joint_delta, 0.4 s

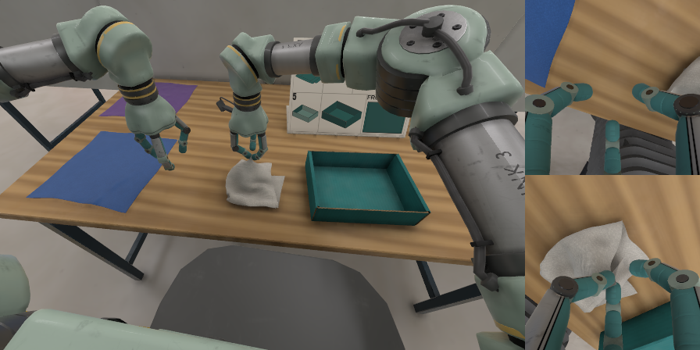R joints 109 -8 -113 67 -89 90 -79, 514 108 884, 1 0 -100, 51 -86 1, 16, tips 0 -6 145, 26 15 146, -9 7 146. L joints 109 57 -96 114 -116 116 -15, 432 291 929, 0 0 -100, 83 -56 0, 51, tips 0 34 147, 29 -17 147, -29 -17 147. Torso joints 245. Base. Head 9 49. Camera 103 14 1278, 65 10 -75, 15 -99 0

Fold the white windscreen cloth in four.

R493496496485499500490485t500504498i501500500m509494495 L500500500500500500500499t500500500i500500500m500500500 B500500500 E501500
